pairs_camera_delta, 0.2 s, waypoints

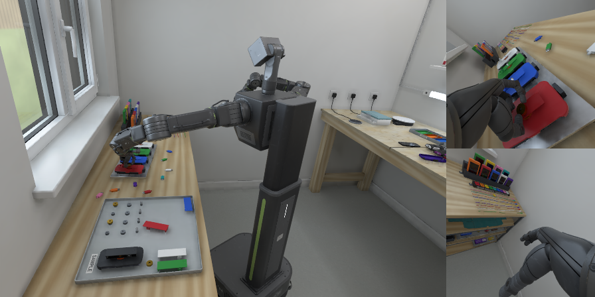R 110 -293 1726, -8 90 42, -66 -36 66, 81, tips 13 -11 103, 20 90 104, 5 89 105, -8 34 55, -18 33 50. L -484 91 1346, -8 91 41, 14 42 -90, 5, tips 5 -26 90, 25 -50 92, 5 -37 63, -8 -35 56, -18 -34 51. Base. Camera 1525, 8 -91 -42

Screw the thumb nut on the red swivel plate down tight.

R: position x=+0 y=+0 z=+0 grip=-1 thumb thumb_x=+0 thumb_y=+0 thumb_z=+0 middle middle_x=+0 middle_y=+0 middle_z=+0 ring ring_x=+0 ring_y=+0 ring_z=-1 little little_x=+0 little_y=+0 little_z=-1 | L: position x=+0 y=+0 z=+0 grip=+5 thumb thumb_x=+1 thumb_y=+3 thumb_z=+0 index index_x=+0 index_y=-5 index_z=+0 middle middle_x=+0 middle_y=+0 middle_z=+0 ring ring_x=+0 ring_y=+0 ring_z=+0 little little_x=+0 little_y=+0 little_z=-1 | base forward=+0 left=+0 turn_left=+0.0
